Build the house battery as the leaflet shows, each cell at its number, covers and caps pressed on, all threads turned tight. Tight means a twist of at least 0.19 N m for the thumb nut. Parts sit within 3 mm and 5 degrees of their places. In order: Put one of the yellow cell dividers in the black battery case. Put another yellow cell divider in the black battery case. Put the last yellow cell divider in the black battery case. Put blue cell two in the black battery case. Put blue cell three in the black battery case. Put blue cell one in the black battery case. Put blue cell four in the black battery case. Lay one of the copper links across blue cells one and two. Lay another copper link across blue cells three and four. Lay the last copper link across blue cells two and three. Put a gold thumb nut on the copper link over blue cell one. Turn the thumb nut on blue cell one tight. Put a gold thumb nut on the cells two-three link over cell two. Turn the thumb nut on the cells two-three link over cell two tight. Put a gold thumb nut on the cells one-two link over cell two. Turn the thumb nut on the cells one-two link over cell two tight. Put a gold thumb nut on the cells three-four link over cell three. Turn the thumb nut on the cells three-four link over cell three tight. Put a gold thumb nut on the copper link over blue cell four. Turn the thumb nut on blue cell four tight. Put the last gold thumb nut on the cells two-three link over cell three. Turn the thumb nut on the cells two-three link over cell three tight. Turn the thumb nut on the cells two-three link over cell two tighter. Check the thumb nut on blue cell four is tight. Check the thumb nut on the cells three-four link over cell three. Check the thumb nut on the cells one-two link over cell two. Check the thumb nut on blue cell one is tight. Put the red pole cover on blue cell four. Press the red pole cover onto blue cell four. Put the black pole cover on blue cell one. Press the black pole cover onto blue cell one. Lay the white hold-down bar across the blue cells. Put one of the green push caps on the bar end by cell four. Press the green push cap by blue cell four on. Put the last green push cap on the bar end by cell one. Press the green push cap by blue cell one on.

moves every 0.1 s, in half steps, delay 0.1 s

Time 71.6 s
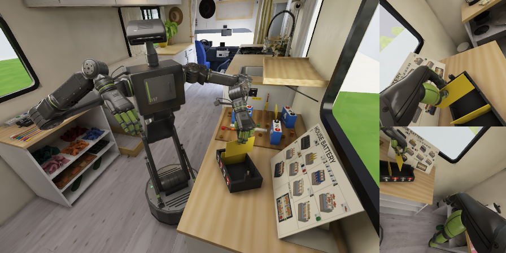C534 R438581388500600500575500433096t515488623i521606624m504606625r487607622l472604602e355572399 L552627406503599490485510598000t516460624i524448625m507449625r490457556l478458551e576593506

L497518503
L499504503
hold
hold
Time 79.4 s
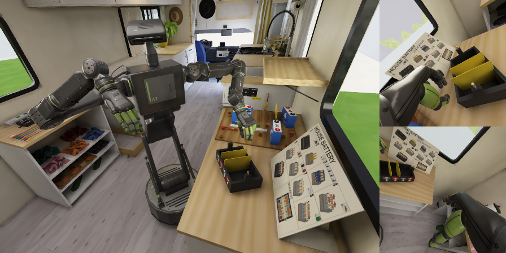C534 R438581388500600500575500433096t515488623i521606624m504606625r487607622l472604602e355572399 L569642441510597479463524590024t515472624i524434625m506434625r490460566l478461560e571571545

L547498600495476498500
L548498597494476496500
L551500594494474496500
L559500591495474498500
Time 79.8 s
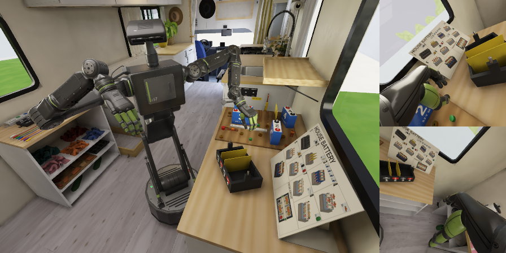C534 R438581388500600500575500433096t515488623i521606624m504606625r487607622l472604602e355572399 L580642462516596477448528581024t515472624i524434625m506434625r490460566l478461560e563555555

L567500586495476498500
L574500580496478495500
L578500574496478495500
L579500571497480497500
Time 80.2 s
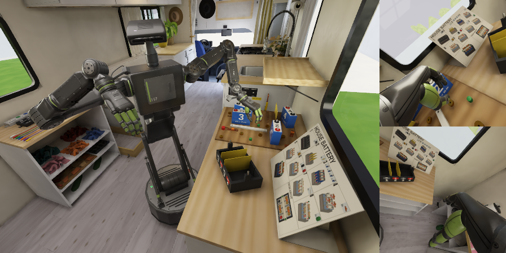C534 R438581388500600500575500433096t515488623i521606624m504606625r487607622l472604602e355572399 L595642481523595477436533569024t515472624i524434625m506434625r490460566l478461560e556552563

L579498571497480497500
L580498573496478495500
L582498573498478494500
L579500571498480494500
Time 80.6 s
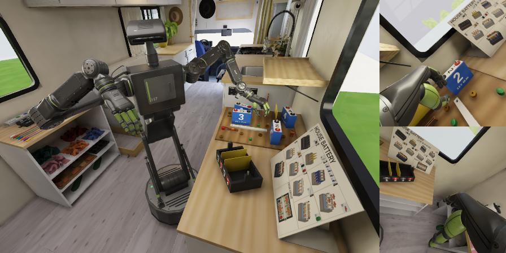C534 R438581388500600500575500433096t515488623i521606624m504606625r487607622l472604602e355572399 L613642497529593478426536557024t515472624i523434625m506434625r490460566l478461560e552555569

L578500569498480494500
L578500569498478494500
L578500569498478494500
L578498569498480494500
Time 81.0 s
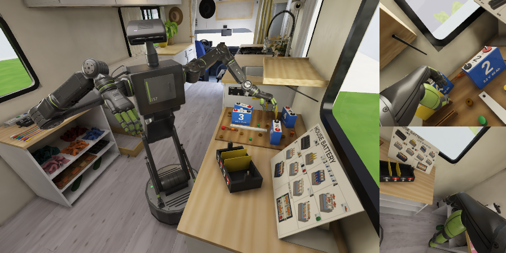C534 R438581388500600500575500433096t515488623i521606624m504606625r487607622l472604602e355572399 L629643511535592482421539546024t515472624i524434625m506434625r490460566l478461560e551559571

L576498568498480494500
L567498561498482494500
L551498547499486496500
L526498525501492497500
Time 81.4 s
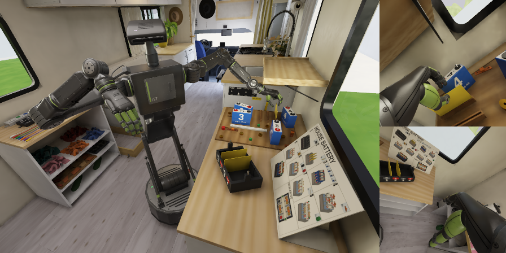C534 R438581388500600500575500433096t515488623i521606624m504606625r487607622l472604602e355572399 L647643527541590485416543533024t515472624i523434625m506434625r490460566l478461560e552568571

R497500499 L506496506
hold
hold
hold
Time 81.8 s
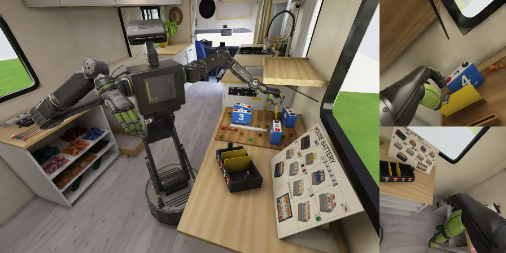C534 R438581388500600500575500433096t515488623i521606624m504606625r487607622l472604602e355572399 L649643529542590487416544531024t515472624i523434625m506434625r490460566l478461560e552568571

hold
L497498499
hold
L497498497
hold
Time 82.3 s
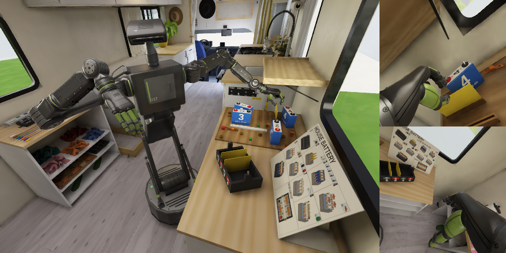C534 R438581388500600500575500433096t515488623i521606624m504606625r487607622l472604602e355572399 L649643529542590487416544531024t515472624i523434625m506434625r490460566l478461560e552568571

hold
hold
L499520503e502516499
L497540503497498499500e503536501
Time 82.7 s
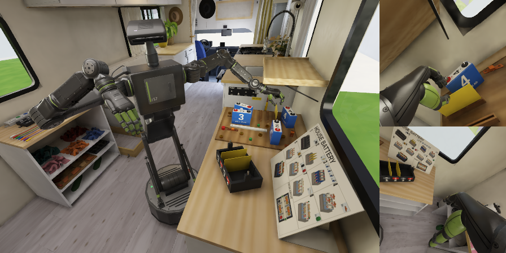C534 R438581388500600500575500433096t515488623i521606624m504606625r487607622l472604602e355572399 L649645529542590487416544531024t515472624i523434625m506434625r490460566l478461560e553569570

L496538501e503536501
Re501504497 L497528499e501526497
L498516501e505516496
L497506499e503504497
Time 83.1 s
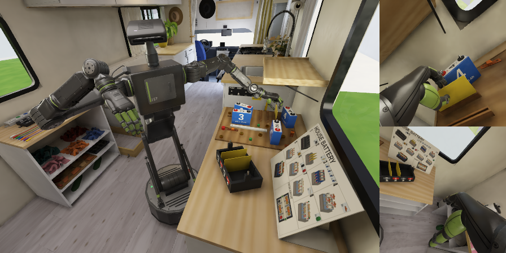C534 R438580388500600500575500433096t515488623i521606624m504606625r487607622l472604602e355572399 L649652529543589486416545530024t515472624i523434625m506434625r490460566l478461560e553575570

hold
hold
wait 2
Lt500496500i500505500m500505500
hold
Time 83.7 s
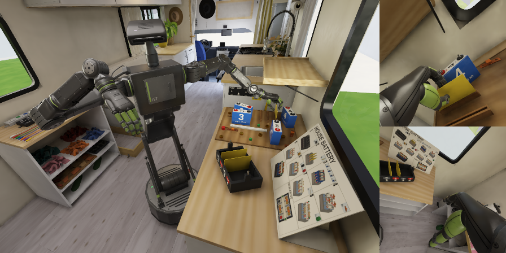C534 R438581388500600500575500433096t515488623i521606624m504606625r487607622l472604602e356572399 L649652529542590487416544530022t515472624i524434625m506434625r490460566l478461560e553575570

Li500505500m500505500
Lt500497500i500505500m500505500
Lt500497500i500505500m500505500
Li500505500m500505500
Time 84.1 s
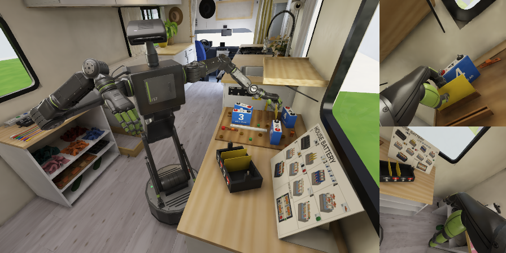C534 R438581388500600500575500433096t515488623i521606624m504606625r487607622l472604602e356572399 L649652529542590487416544530011t515467624i524441626m506441625r490460566l478461560e553575570

Lt500497500i500506500m500505500
Lt500497500i500506500m500505500
Lt500497501i500505500m500505500
Lt500497501
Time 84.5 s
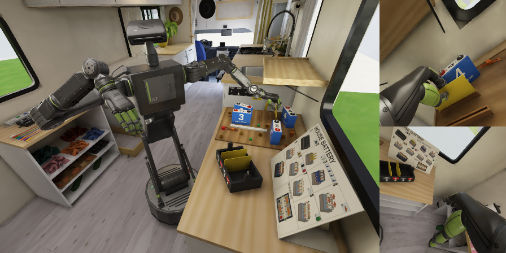C534 R438581388500600500575500433096t515488623i521606624m504606625r487607622l472604602e356572399 L649652529542590487416544530002t515464624i524447626m506447625r490460566l478461560e553575570

Lt500498500m500501499
L498498501t501492497i499505498m499504498l501500499
Lt501485494i498509496m499507496r500500497l501500497
Lt502479491i497512495m499510495
Lr500500497
Lm499510495r500500497l501499497
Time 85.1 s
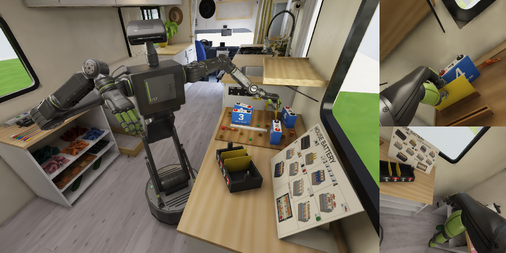C534 R438581388500600500575500433096t515488623i521606624m504606625r487607622l472604602e356572399 L649652529542590487415544530000t515462624i524449625m506449625r490460564l479461558e553575570

hold
Lr500500497
L498496501r500499497l500500498
hold
Lr500499497l500500498
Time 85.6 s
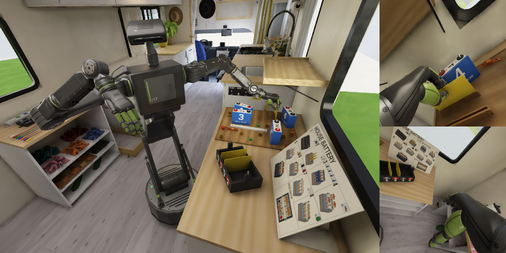C534 R438581388500600500575500433096t515488623i521606624m504606625r487607622l472604602e356572399 L649652529542590487415544530000t515462624i525450625m505449625r490459558l479460553e553575570

hold
L496490501
L493468498i496511495r500499499l500499499
L486444490500504500500
L457442471503510501500
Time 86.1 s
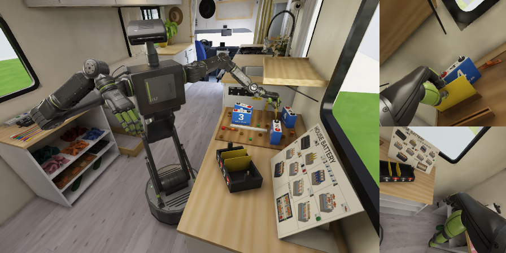C534 R438581388500600500575500433096t515488623i521606624m504606625r487607622l472604602e356572399 L648646529542590486416544531000t515462624i524450625m505450625r490458557l478459552e552570571

L429454451503514503500
L413466442502516506500r499499499l500499499
L412474440502516506500
L412478440503516508500e488448496
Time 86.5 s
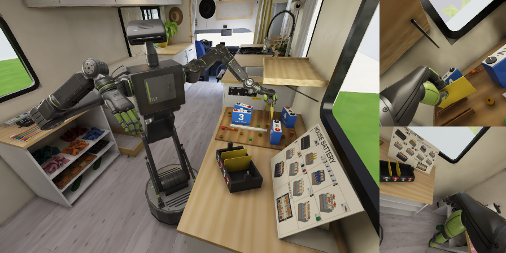C534 R438581388500600500575500433096t515488623i521606624m504606625r487607622l472604602e356572399 L631639517537591484418541541000t515462624i524451625m505450625r490457556l478458551e548557572

L411478441503518508500e490448491
L413478442502518506500
L412478440504518505500
L410478439505518507500
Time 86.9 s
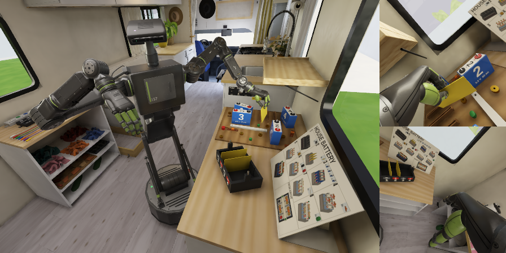C534 R438581388500600500575500433096t515488623i521606624m504606625r487607622l472604602e356572399 L614635506532593482422536551000t515462624i524451625m505450625r489457556l478458551e546548571

L411478441505516507500
L412478440505516507500
L417476436505518507500e506462470
L428474426505520507500e517464458
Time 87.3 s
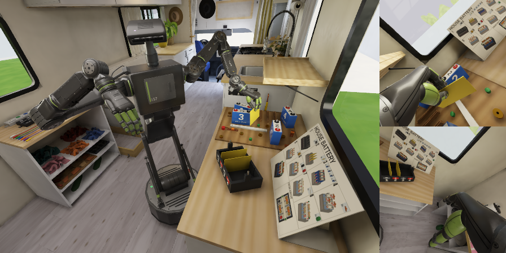C534 R438581388500600500575500433096t515488623i521606624m504606625r487607622l472604602e356572399 L595631492525595482427530561000t515462624i524451625m505450625r489457556l478458551e546539567

L442472417506524506500e525464446
L460470406507526508500e531464433
L474468399507526508500e533462420
L479466395506526506500e529460409
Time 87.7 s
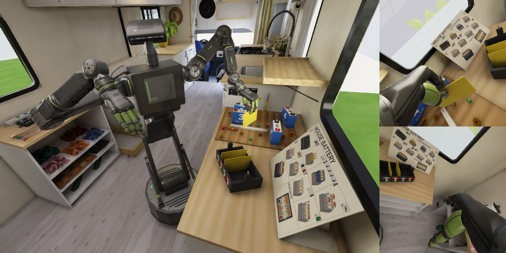C534 R438581388500600500575500433096t515488623i521606624m504606625r487607622l472604602e356572399 L583624470515598484439522576000t515462624i524451625m505450625r489457556l478458551e553528550

L481464396508526505500
L481464394508526505500
L480464397506526504500
L482468411506522504500
